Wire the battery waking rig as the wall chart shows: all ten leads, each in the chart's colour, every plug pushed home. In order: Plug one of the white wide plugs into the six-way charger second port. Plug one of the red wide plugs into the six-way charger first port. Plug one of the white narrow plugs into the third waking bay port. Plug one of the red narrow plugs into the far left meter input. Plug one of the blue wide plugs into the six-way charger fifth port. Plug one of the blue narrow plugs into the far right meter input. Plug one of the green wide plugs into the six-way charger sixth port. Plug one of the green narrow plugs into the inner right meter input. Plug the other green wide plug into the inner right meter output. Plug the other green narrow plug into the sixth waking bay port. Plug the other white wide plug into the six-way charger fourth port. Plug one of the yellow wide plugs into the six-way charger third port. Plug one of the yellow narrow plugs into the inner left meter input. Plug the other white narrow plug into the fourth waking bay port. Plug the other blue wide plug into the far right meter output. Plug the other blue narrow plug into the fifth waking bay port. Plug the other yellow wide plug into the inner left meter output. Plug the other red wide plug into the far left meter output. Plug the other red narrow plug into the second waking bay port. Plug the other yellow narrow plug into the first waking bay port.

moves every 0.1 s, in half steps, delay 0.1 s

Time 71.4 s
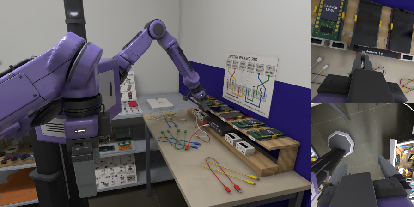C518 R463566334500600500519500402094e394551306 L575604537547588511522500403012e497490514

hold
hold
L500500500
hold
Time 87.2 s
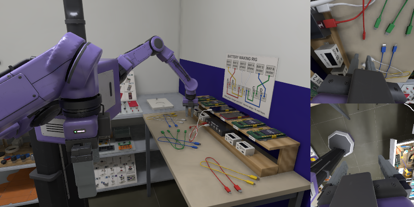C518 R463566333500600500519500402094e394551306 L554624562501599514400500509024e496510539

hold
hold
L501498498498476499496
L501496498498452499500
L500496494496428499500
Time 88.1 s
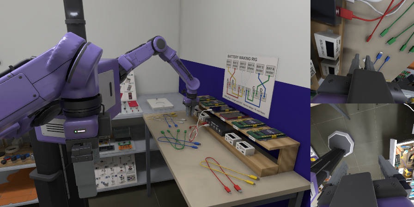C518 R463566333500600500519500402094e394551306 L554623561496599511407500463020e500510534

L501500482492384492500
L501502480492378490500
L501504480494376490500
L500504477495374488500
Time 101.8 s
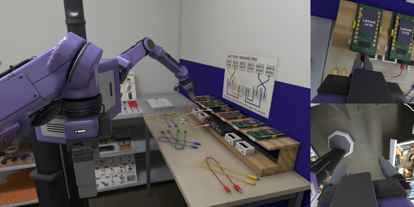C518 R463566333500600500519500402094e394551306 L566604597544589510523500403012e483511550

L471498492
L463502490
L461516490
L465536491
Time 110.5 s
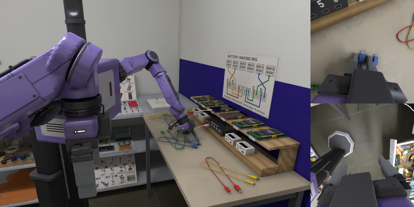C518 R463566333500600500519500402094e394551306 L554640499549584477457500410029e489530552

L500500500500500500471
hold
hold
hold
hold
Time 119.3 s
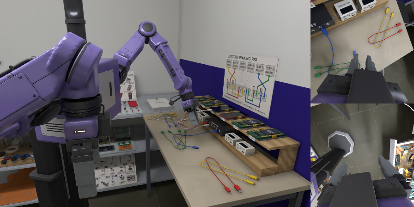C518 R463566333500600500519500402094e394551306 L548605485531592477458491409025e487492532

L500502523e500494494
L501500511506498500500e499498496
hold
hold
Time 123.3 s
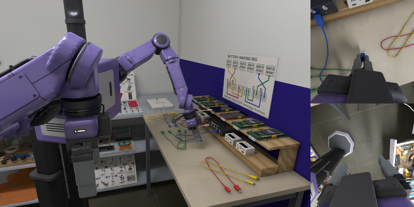C518 R463566333500600500519500402094e394551306 L554626484534594493478500402012e504506524

L593468409500448500500
L601492409498452499500
L604510416498456499500
L600528436498466499500e547578428
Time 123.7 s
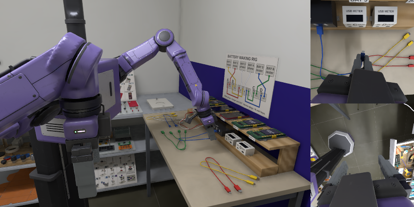C518 R463566333500600500519500402094e394551306 L569619470534594503506501400012e510504506

L590542458498478499500
L571546482
L552540500
L529526506
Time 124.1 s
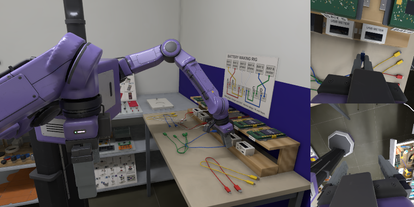C518 R463566333500600500519500402094e394551306 L584625462532594508522501402012e517517496

hold
L505504504
hold
hold
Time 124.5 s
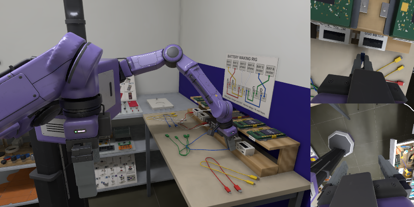C518 R463566333500600500519500402094e394551306 L588628462533594507522500402012e518521495

hold
L505500504
L510498503
L514498504
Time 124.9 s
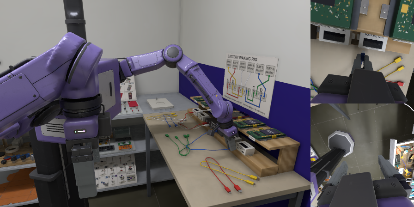C518 R463566333500600500519500402094e394551306 L588628462533594508522500402012e518521495

L515500504
L515500504
L515500504
L518500503
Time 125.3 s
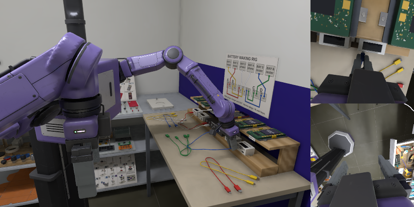C518 R463566333500600500519500402094e394551306 L590628463533594508522500402012e519523496

L522500504
L524500504
L525500507
hold
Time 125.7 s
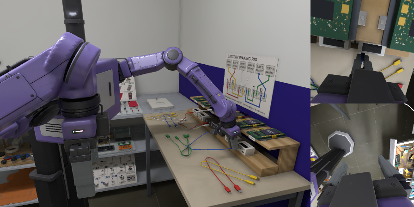C518 R462566333500600500519500402094e394551306 L591628463532595507522500402012e519524496

hold
hold
hold
L508500502
L498500499
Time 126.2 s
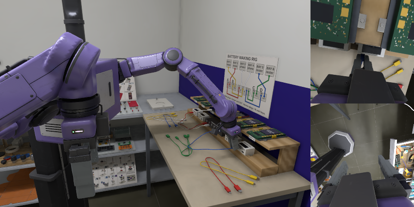C518 R462566333500600500519500402094e394551306 L592628463531595507522500402012e519525496

L496500499
hold
hold
hold
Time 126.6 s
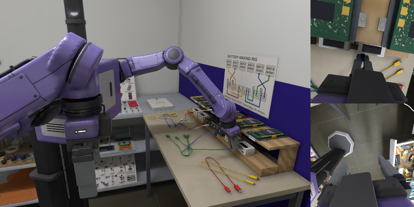C518 R463566333500600500519500402094e394551306 L592628463533594508522500402012e519523495

L498500499500500500510
L498500499500500500507
L498498499
hold
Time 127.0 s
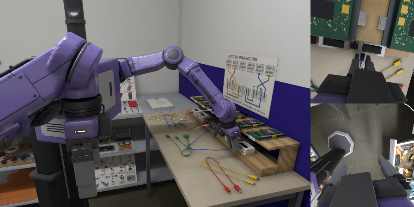C518 R463566333500600500519500402094e394551306 L591628463533594508522500402019e519523495

L496496499
L482478499
L460456502500496500500e485448519
L428442520500484500500
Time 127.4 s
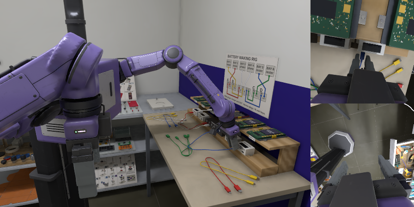C518 R463566333500600500519500402094e394551306 L590626463534594508522500402019e518522495

L401444544500466500510
L387458567499448502500
L384476583501434502500e455414498
L391490590501426502500
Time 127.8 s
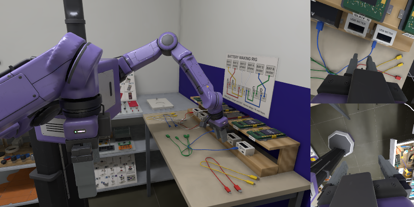C518 R463566333500600500519500402094e394551306 L575618470532594513540499408029e513507498

L398498593501422502500
L403502592501418502500
L405502590499416502500e472464488
L406502588502414501500e477470494
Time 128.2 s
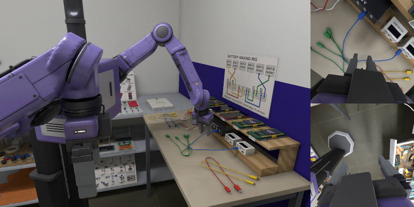C518 R463566333500600500519500402094e394551306 L558617484523594525574500433029e507497496

L406502588502414501500
L406502588502416501500
L406502588501416502500
L401502589499418502500
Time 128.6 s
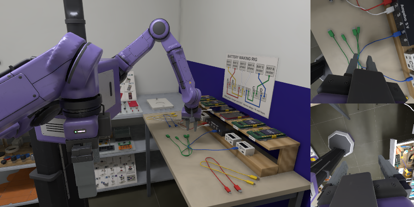C518 R463566333500600500519500402094e394551306 L543617498509594533597500474029e503492495

L399504591499420502500e483482495
L399504591500426500500e484482491
L403502590502434501500e486486492
L416500579502448501500e488490497
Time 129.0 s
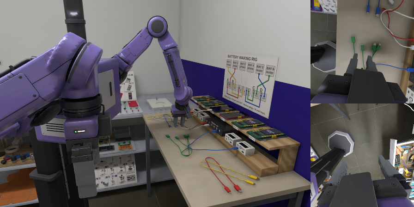C518 R463566333500600500519500402094e394551306 L527618512494594533598500518029e500489495

L431500564502462501500
L456500542
L478500521500490500500
hold
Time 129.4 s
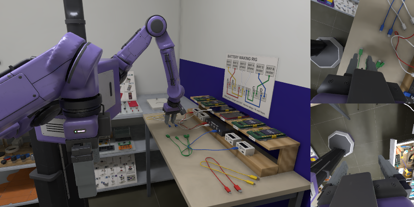C518 R463566333500600500519500402094e394551306 L516618522487594531593500538029e498487495

hold
hold
L500532500
L498564499500502500500
L498596499
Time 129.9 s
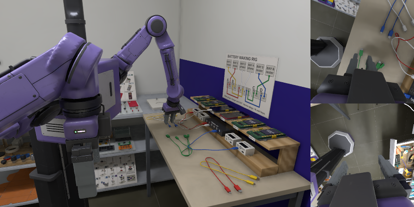C518 R463566333500600500519500402094e394551306 L516619523487594531592500538029e498487496

L498608499500504500500
L500598500
L498576499500502500500
L498546499
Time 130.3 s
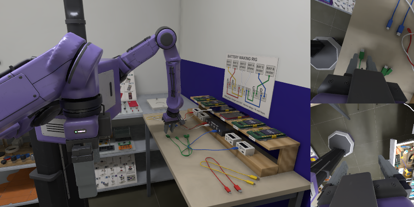C518 R463566333500600500519500402094e394551306 L516635523487594531593501537029e510502490

hold
hold
hold
hold
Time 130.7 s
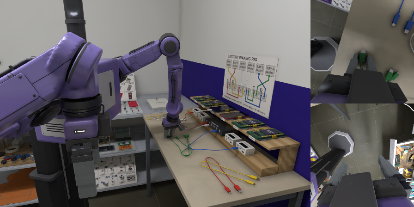C518 R463566333500600500519500402094e394551306 L516641523487594532593500537029e513507488

L500500500500500500471
hold
hold
hold
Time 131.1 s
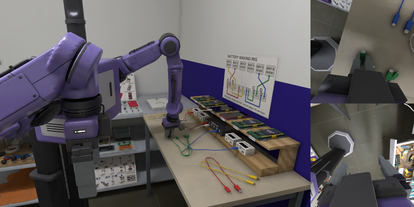C518 R463566333500600500519500402094e394551306 L516641523487594532593500537016e513507488

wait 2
L509476496500502500500
L519450493500506500500
L535422487500524500500
L549410480500546500500
L563414474500566500500
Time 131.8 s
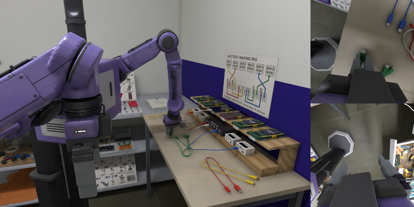C518 R463566333500600500519500402094e394551306 L518634522489594532594500533016e510501488

L575428468500576500500
L582448466500582500500
L584464465500584500500
L584478465500586500500e492490508
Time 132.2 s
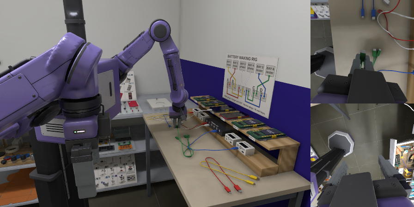C518 R463566333500600500519500402094e394551306 L529622517502594534600500494016e502491488

L584486465500588500500e498496516
L586492465500588500500e504502524
L586496465500586500500e508508533
L589498464501586498500e512512549
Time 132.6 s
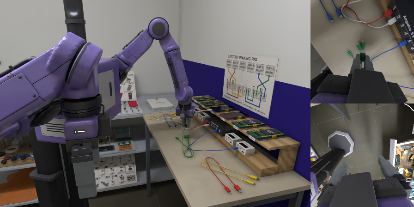C518 R463566333500600500519500402094e394551306 L543619511517594529585501448016e501490490

L592502465501586498500e516522571
L599508465498584499500e522536595
L606516469498578499500e526556609
L606528477498562499500e532574598
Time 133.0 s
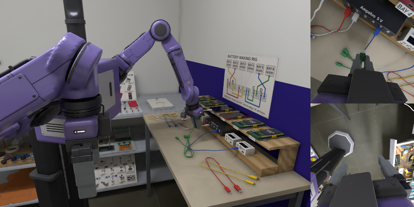C518 R463566333500600500519500402094e394551306 L558619505528594518551501414016e503493500

L599540487501544498500e533584575
L579542499501524498500e531576546
L557538505
L532526505
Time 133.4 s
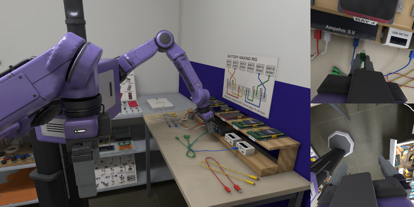C518 R463566333500600500519500402094e394551306 L574625502532594509523501403016e508506514

hold
L504504501
hold
hold
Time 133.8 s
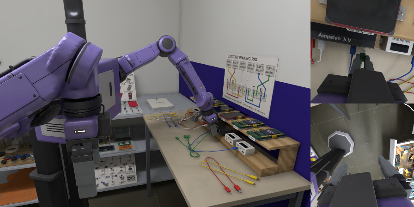C518 R463566333500600500519500402094e394551306 L578628503533594508522501402016e511510515

L506500502
L510500503
L515500504
L517500505
L517500505
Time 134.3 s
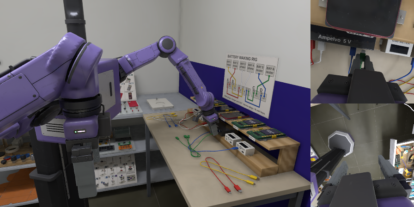C518 R463566333500600500519500402094e394551306 L579628503533594508522501402016e511511516

L517500505
L515500504
hold
hold
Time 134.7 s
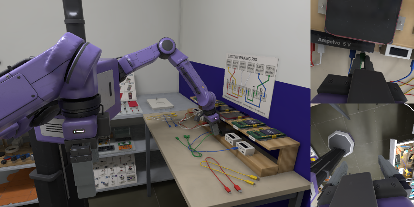C518 R462566333500600500519500402094e394551306 L581628504532594508522501402016e511513517

L512500503
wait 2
L517500505
L521500506
L525500507
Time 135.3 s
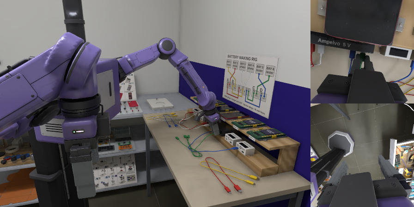C518 R462566333500600500519500402094e394551306 L581628504532595508522501402016e511513517

L528500505
hold
hold
hold
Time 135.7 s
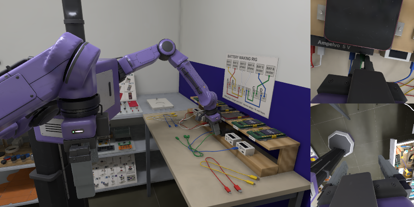C518 R462566333500600500519500402094e394551306 L582628504531595508522501403016e511515518

hold
L508500502
L500500500
L496500499
hold
